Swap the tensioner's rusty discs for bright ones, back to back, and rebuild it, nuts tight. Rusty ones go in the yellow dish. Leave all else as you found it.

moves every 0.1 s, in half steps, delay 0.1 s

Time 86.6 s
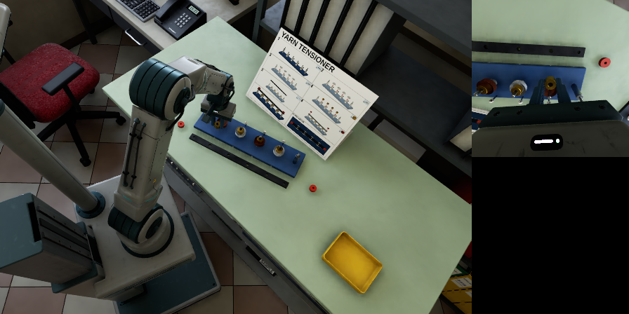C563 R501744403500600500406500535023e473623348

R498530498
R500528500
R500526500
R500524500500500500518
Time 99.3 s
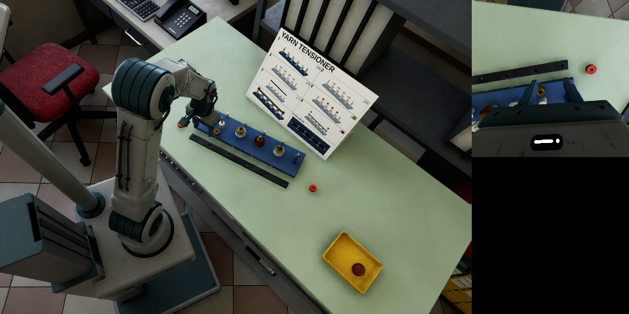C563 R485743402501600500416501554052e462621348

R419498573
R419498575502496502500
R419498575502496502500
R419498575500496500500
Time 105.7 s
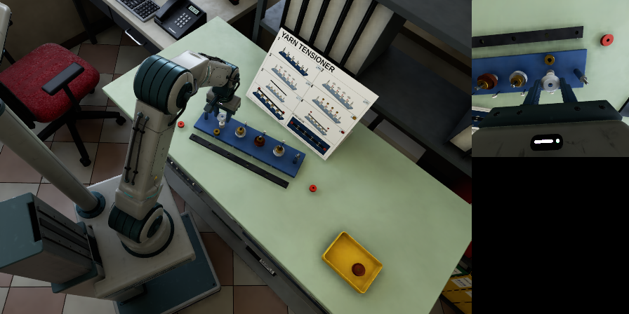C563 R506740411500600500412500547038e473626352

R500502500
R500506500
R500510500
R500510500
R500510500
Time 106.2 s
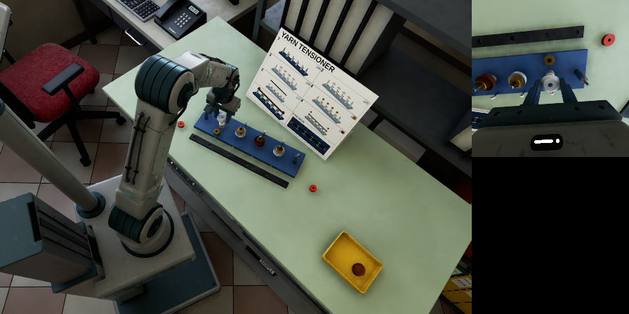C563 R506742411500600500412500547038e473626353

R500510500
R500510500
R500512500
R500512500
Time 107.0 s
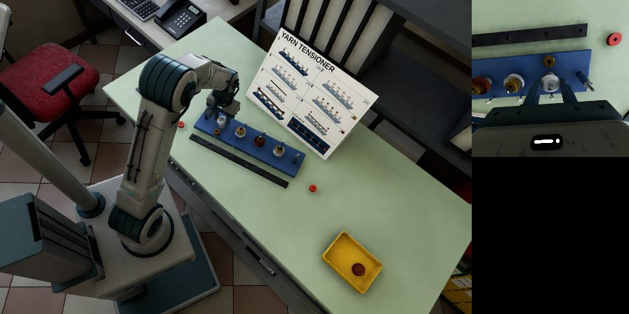C563 R506746411500600500412500547038e475628355

R500510500
R500510500
R500510500
R500510500
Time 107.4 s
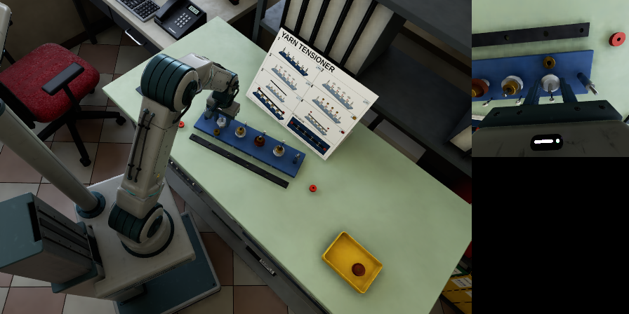C563 R506749411500600500412500547038e475629356

R500510500
R500510500500500500514
hold
R500502498
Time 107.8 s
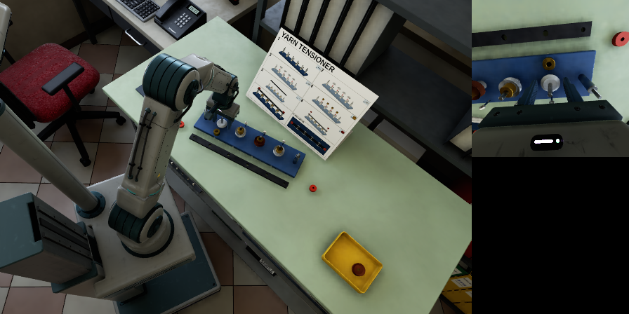C563 R506750411500600500412500547052e476630357

hold
R500500500
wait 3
R500484500
R500466502
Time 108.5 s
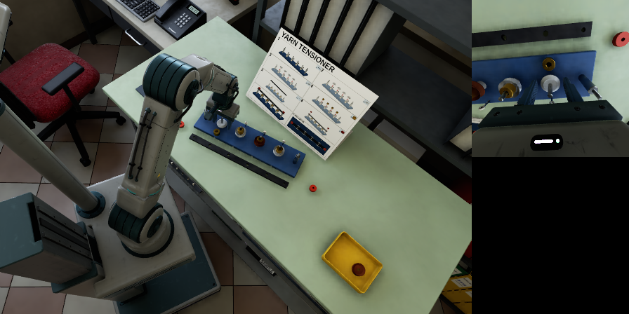C563 R506750411500600500412500547052e476629357

R491440507
R481426514
R459434532
R437456550
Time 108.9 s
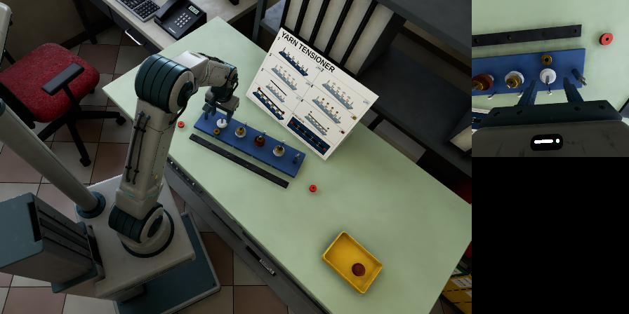C563 R503737413500600500412500547052e471625352

R424482561
R420496565
R418506565
R418510565
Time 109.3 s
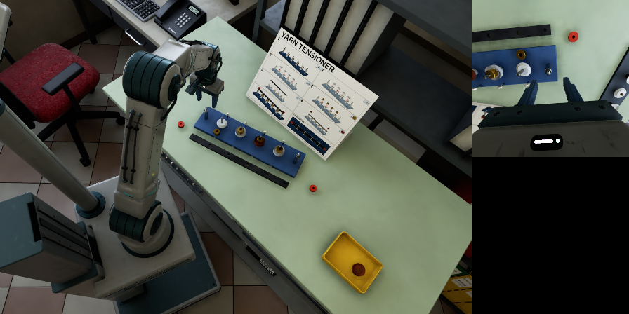C563 R487734427500600500412500547052e465627358

R420512565
R419512567
R417512567
R418512565
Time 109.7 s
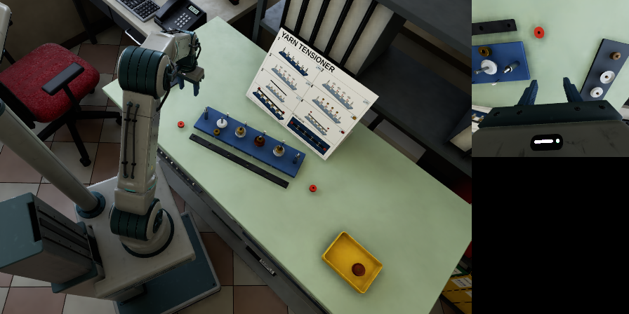C563 R470736441500600499412500547052e459633368

R418512565
R420512565
R422512563
R426516557
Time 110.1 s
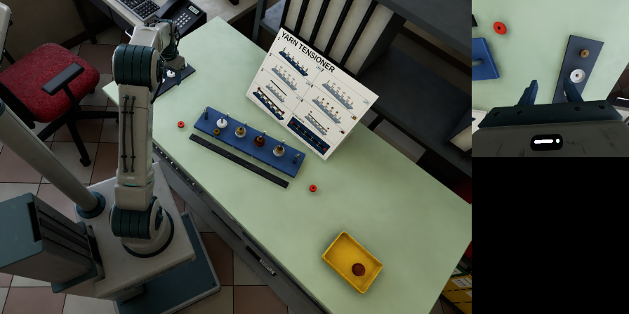C563 R452739455500600499412500547052e451642378

R446528543
R467538527
R487534513502500500500
R498520502
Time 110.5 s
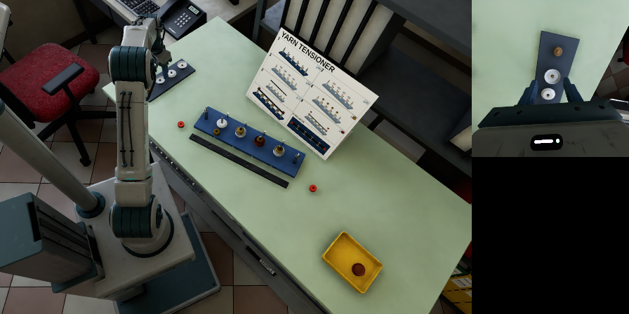C563 R442745463500600499412500547052e447650384

R500508498
hold
hold
R500510500
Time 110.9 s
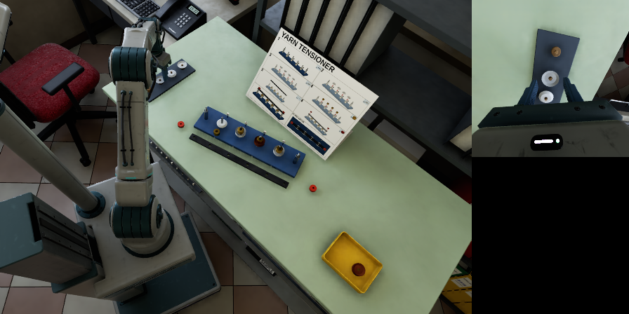C563 R442747463500600500412500547052e447650384

R502522500
R502528498
R502524498
R500514500
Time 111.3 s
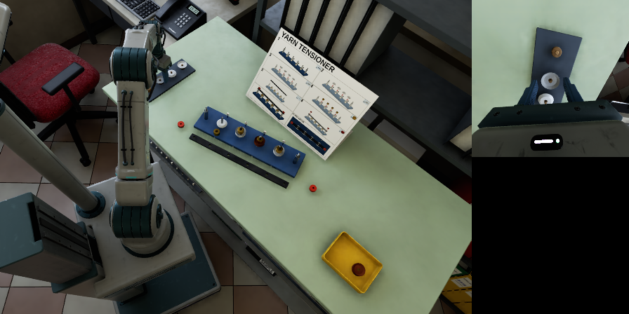C563 R442751463500600500412500547052e447652386

R500506500
hold
R500498498500500500483
R500498500
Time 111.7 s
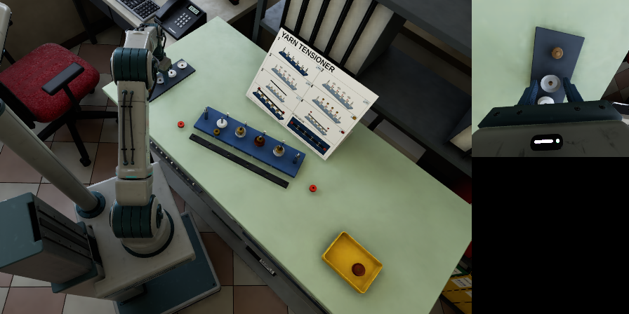C563 R442753463500600500412500547052e447652386

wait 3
R500500500500500500496
hold
hold
R500486500
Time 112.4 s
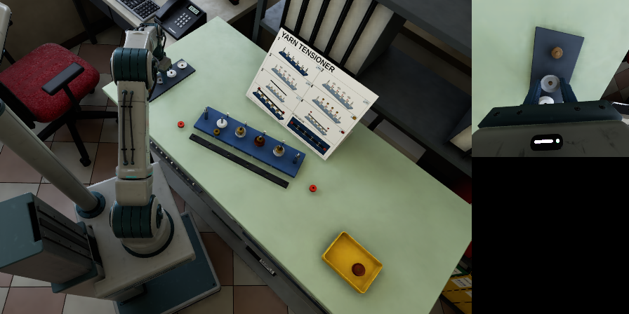C563 R442753463500600500412500547038e447653386

R502470498
R513454489
R528452477
R550460460
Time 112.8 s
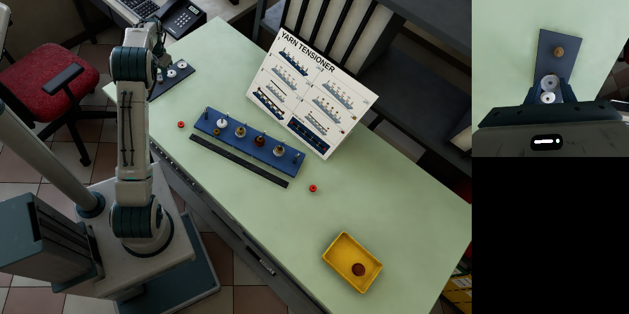C563 R445744461500600500412500547038e449647382

R567474446e526452458
R578480439e528452454
R578480435
R580480435
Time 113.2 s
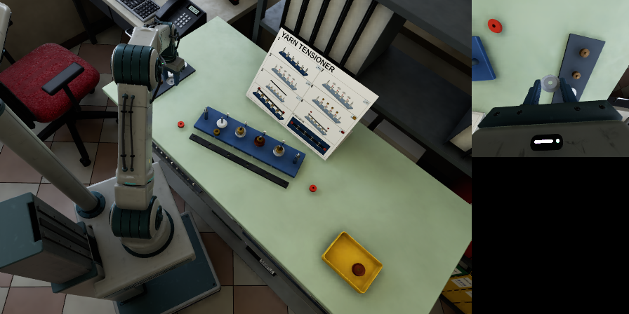C563 R460740449500600500412500547038e455637372

R580482435
R580482435
R578482435
R580480435
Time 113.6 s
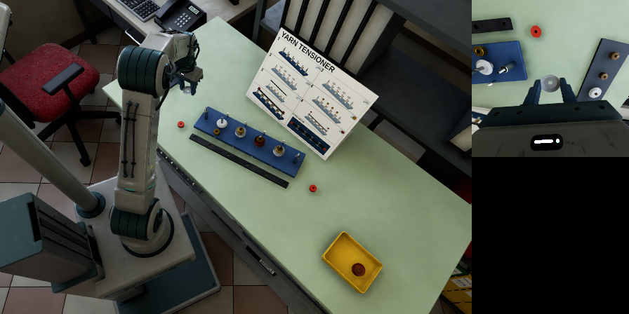C563 R477736435500600500412500547038e462629362

R580482437
R580484435
R578484435
R576486437
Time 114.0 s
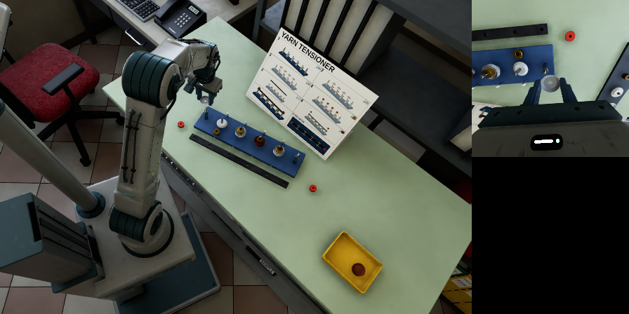C563 R494732421500600500412500547038e468625353

R570492442
R552510459
R532528475
R515534489
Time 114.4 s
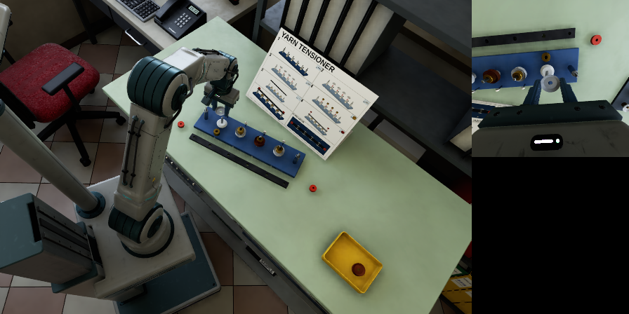C563 R505734411500600500412500547038e472624349

R504526496
R500514498
hold
hold
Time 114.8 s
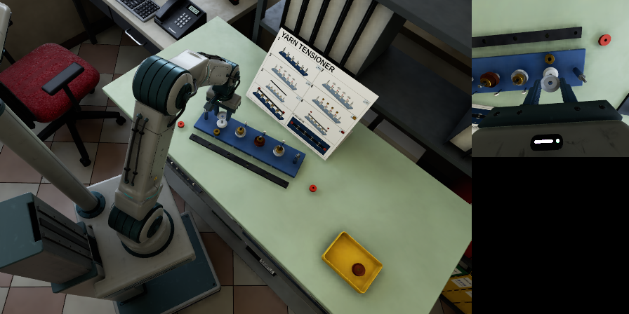C563 R506738411500600500412500547038e473625351

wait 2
R500500500
R500504500
R500508500
R500510500
R500512500
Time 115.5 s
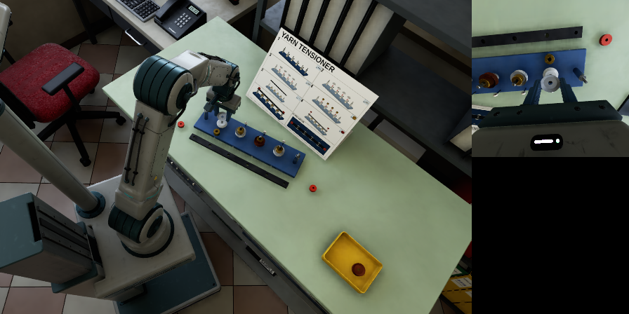C563 R506739411500600500412500547038e473625351

R500512500
R500512500
R500510500
R500510498
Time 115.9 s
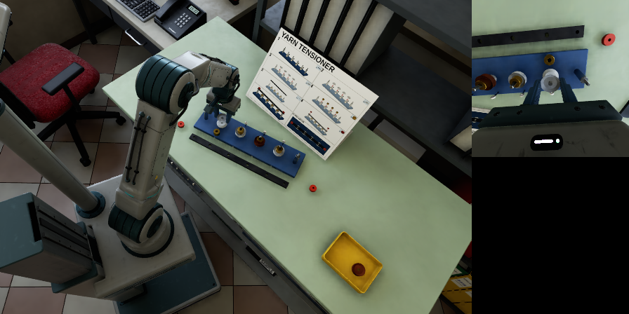C563 R506742411500600500412500547038e474626353

R500510498
R500512500
R500512500
R500512500
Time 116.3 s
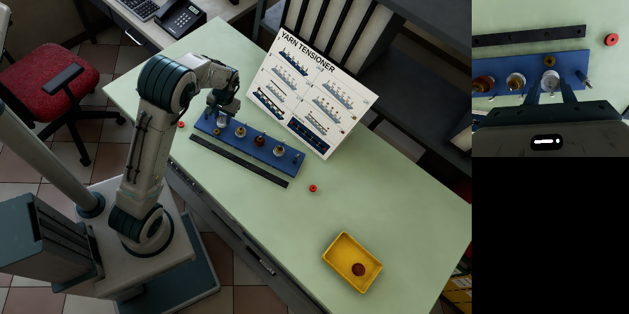C563 R506744411500600500412500547038e475627354

R500510500
R500510500
R500512500
R500512498
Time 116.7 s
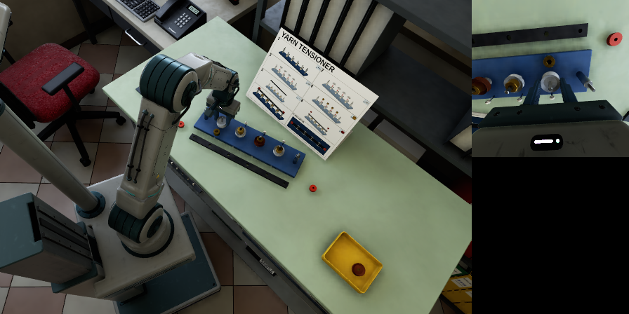C563 R506747411500600500412500547038e475628355

R500508498500500500514
hold
hold
hold
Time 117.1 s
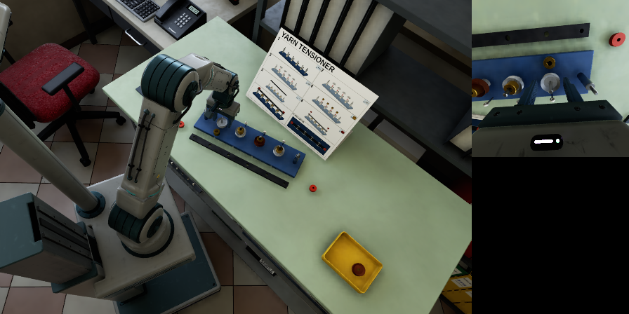C563 R506748411500600500412500547052e476628355

R500500500
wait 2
R500488500
R498476498500498500488
R492474483500492500500
R483480468500486500500
R479496462500482500500
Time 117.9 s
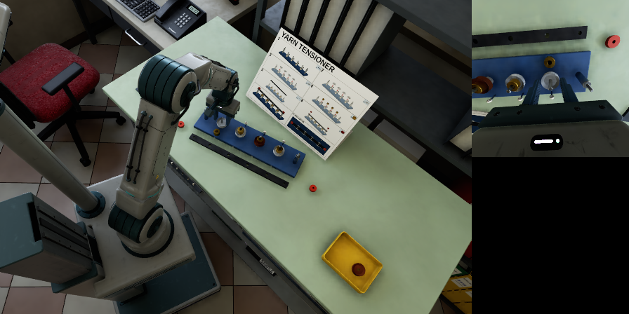C563 R505744409500600500410500544040e474625351

R479512464500482500500
R488522477
R497520492
R500512498
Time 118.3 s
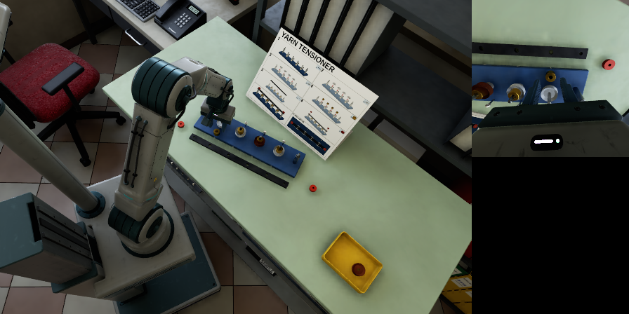C563 R501746403500600500406500535040e473624349

R500504500
R500500500
hold
R500502500
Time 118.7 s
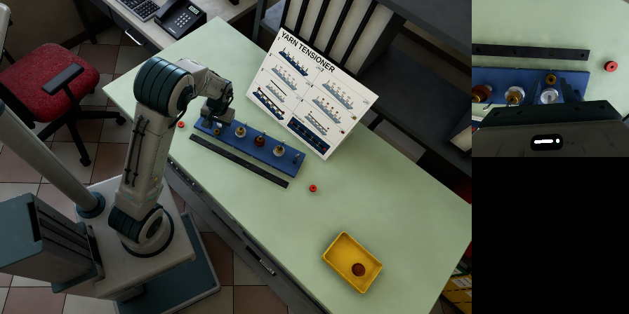C563 R501747403500600500406500535040e474624350

R500510500
R500518500
R498522500
R498522498
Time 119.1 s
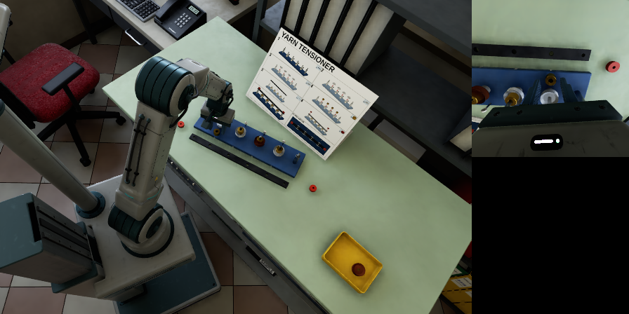C563 R501750403500600500406500535040e475626351

hold
R500504500
hold
R500500500500498500477
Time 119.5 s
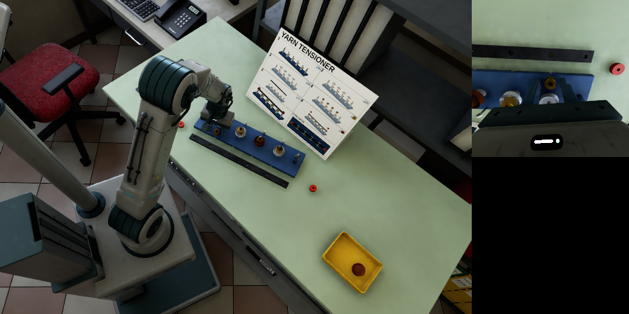C563 R501752403500600500406500535040e475626352

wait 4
R500500498500500500493
R500500498500500500504
hold
R500500500
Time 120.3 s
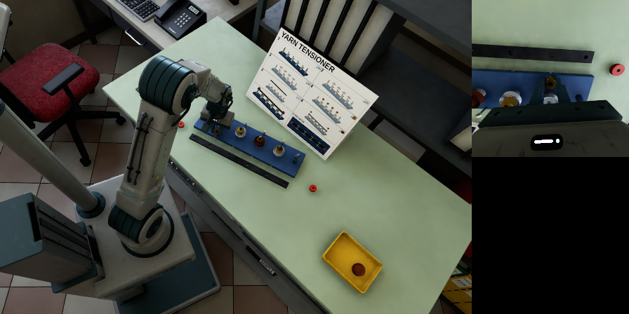C563 R501752403500600500406500534023e475626352

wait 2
R500492500
R500480500
R500458500
R502440504
R510424519
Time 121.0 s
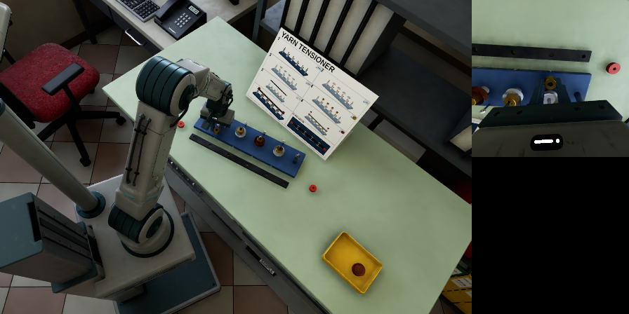C563 R501746403500600500406500534023e473623348

R519420534
R522448540
R519488534
R512514521
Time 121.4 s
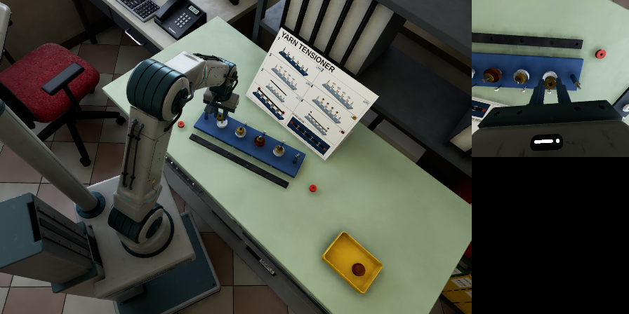C563 R505733409500600500406500534023e473623347

R503518508
R500512500
hold
hold
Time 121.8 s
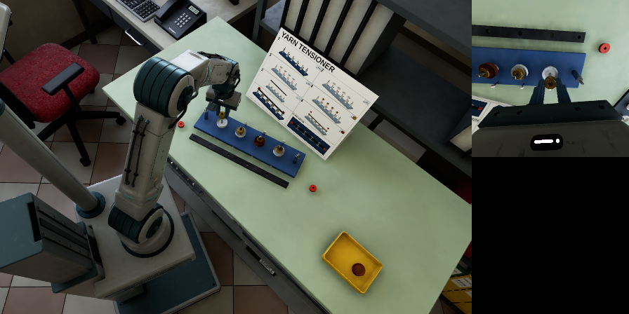C563 R506736411500600500406500534023e474624349

hold
R500500500
R500502500
R502506500
R502508500
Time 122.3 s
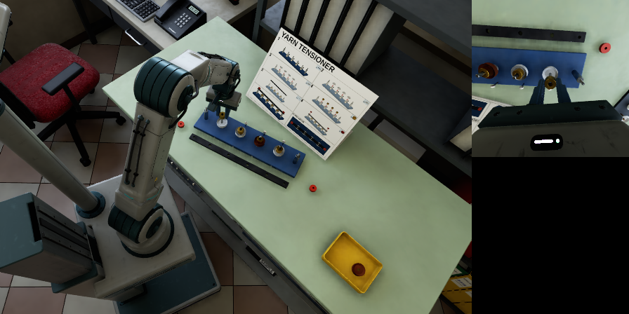C563 R506736411500600500406500534023e474624350

R500510500
R500510500
R500510500
R500510500
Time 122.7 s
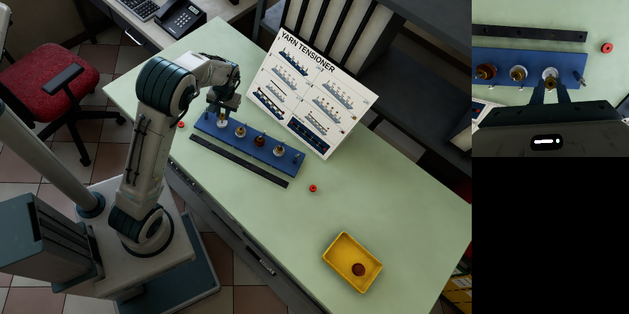C563 R506739411500600500406500534023e474625351

R500512500e497504508
R500510500e497504508
R500510500e499504506
R500510498
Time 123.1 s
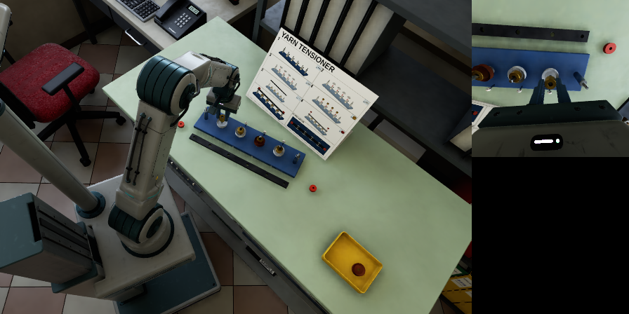C563 R506741411500600500406500534023e474626352

R500510500
R500510500
R500510500
R500512498
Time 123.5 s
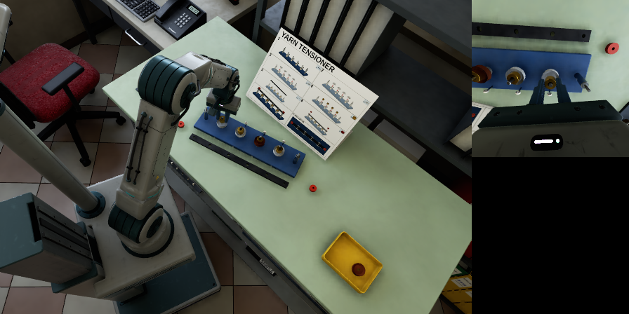C563 R506743411500600500406500534023e475627353

R500512498
R500510500
R500506500500500500518
R500504500
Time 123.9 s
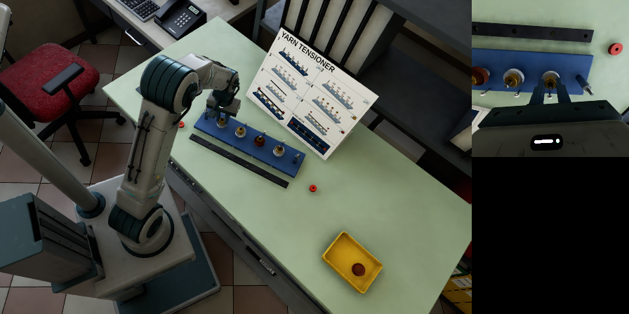C563 R506746411500600500406500534026e476628354

hold
hold
hold
hold
R500484500
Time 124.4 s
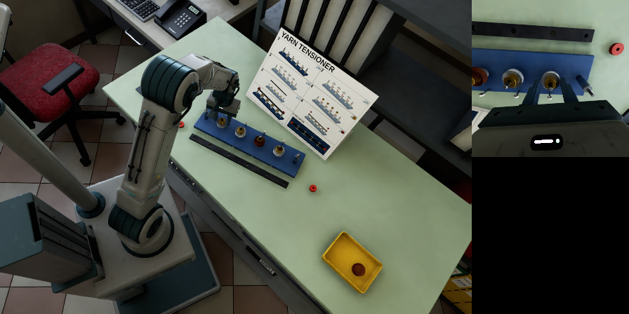C563 R506746411500600500406500534041e476628354

R502468498
R513454491
R530454483
R559468471
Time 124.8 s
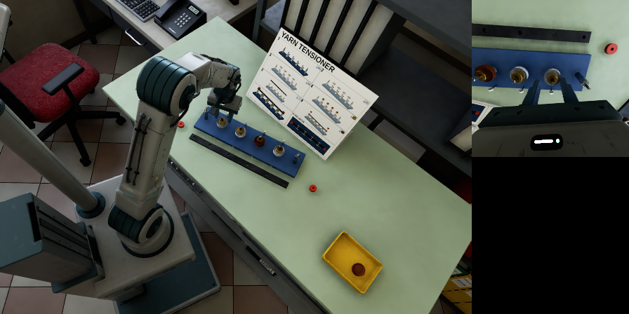C563 R509738409500600500406500534041e475625350

R580484459
R593494450
R593494448
R591494452
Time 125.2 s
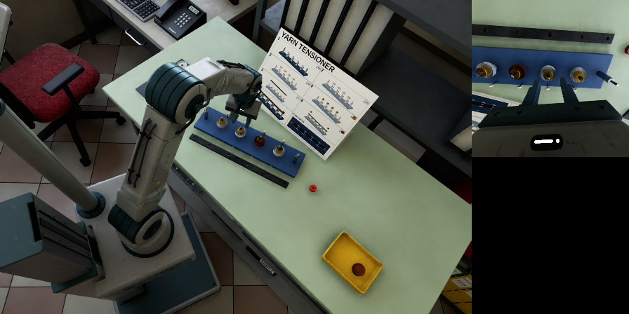C563 R527735400500600500406500534041e481625345

R582500455
R561516468
R538532479
R517530492
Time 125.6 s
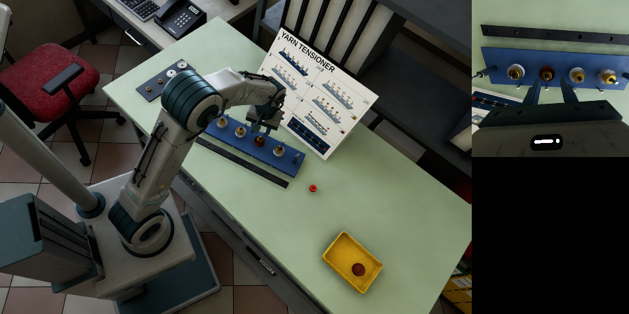C563 R541738392500600500406500534041e489628344

R504518496
R500508500
hold
R500500500
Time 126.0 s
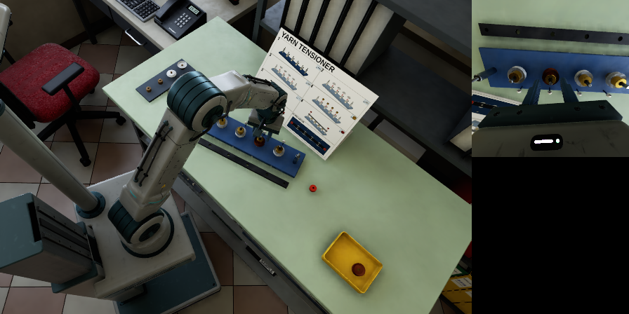C563 R542741392500600500406500534041e490629345

hold
hold
hold
R498510500
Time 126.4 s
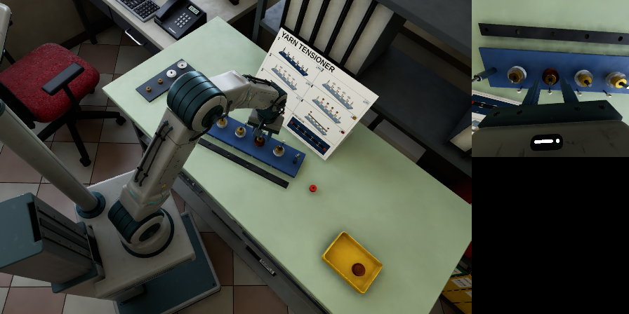C563 R541741392500600500406500534041e490629345

R496520500
R496524500
R498520500
R498512498
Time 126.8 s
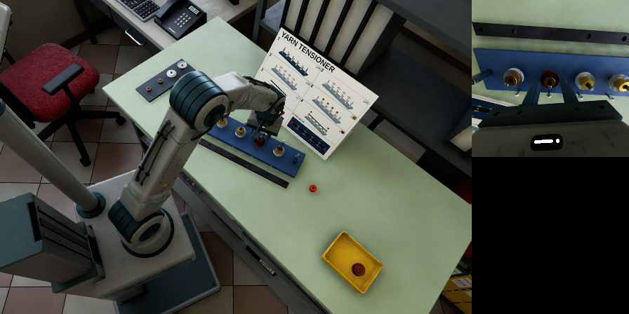C563 R541745392500600500406500534041e491630347

hold
hold
R500500500502502500477
hold
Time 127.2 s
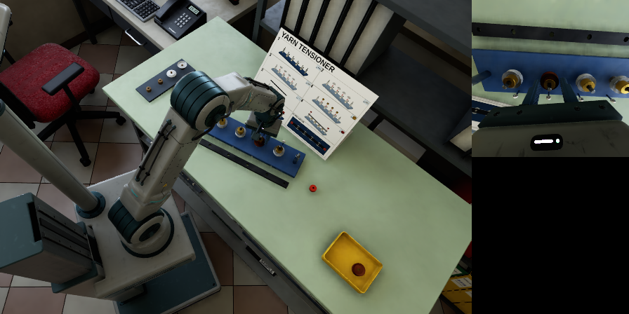C563 R541746392500600500406500535038e491630346

R500500500500500500500
hold
hold
R498500500500500502493
R498500500500500502504
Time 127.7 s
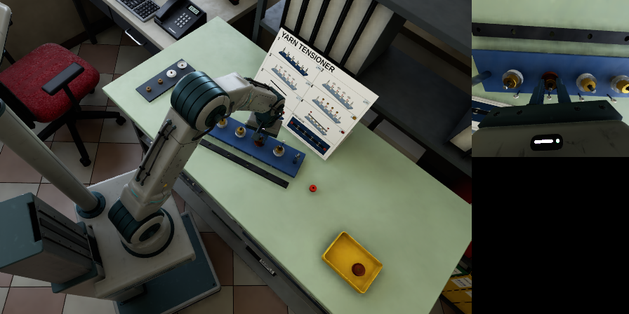C563 R541746392500600500406500535023e491631347

hold
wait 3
R500488500
R500476500
R500468500
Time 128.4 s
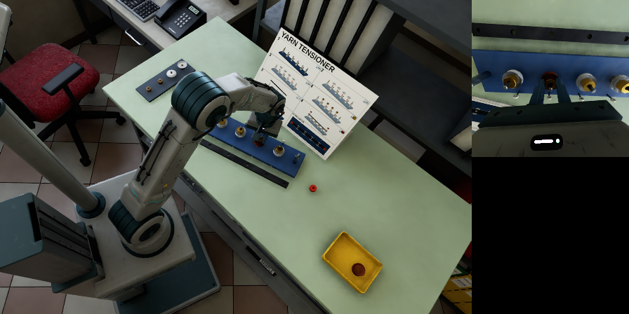C563 R541744392500600500406500535023e491630346

R500472498
R500482500
hold
R500498500
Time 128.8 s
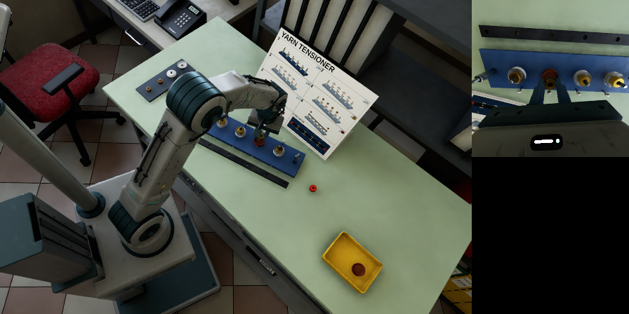C563 R541740392500600500406500535023e489628344

hold
hold
hold
R502484500
R500472496
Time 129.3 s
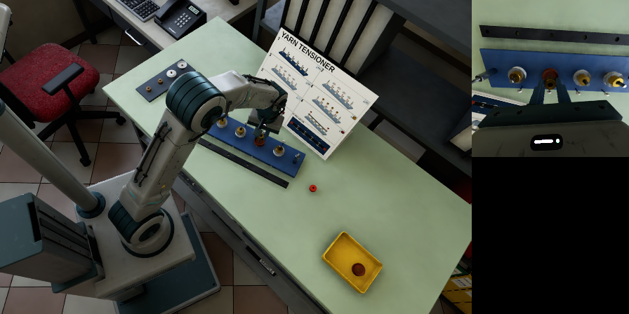C563 R541738392499600500406499535023e489628344

R490474479
R479492462
R478526460
R483554466
